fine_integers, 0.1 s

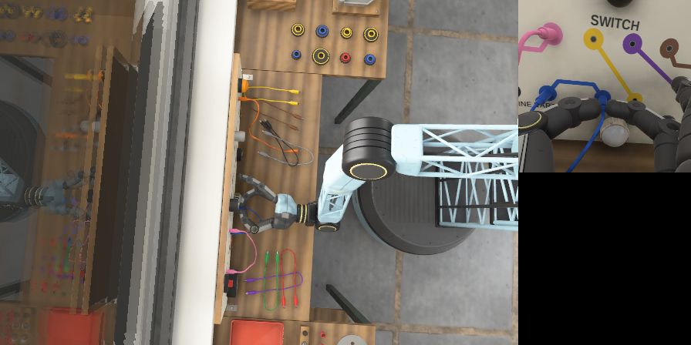R 842 109 91, 100 -8 4, -8 -99 6, 4, tips 0 -16 159, 30 94 176, 0 11 162, -30 94 176. Base. Camera 793 118 1467, 0 -9 -100, -100 -3 1
84191,10876,9104,21097,-214,21867,354,0,-1603,15881,3034,9414,17649,0,1081,16163,-3034,9404,17626,0,0,0

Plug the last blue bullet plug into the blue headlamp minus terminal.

85405,10611,9292,21032,-259,21864,0,0,471,14428,3034,9422,17641,0,-2157,13679,-3034,9344,17668,11,0,0
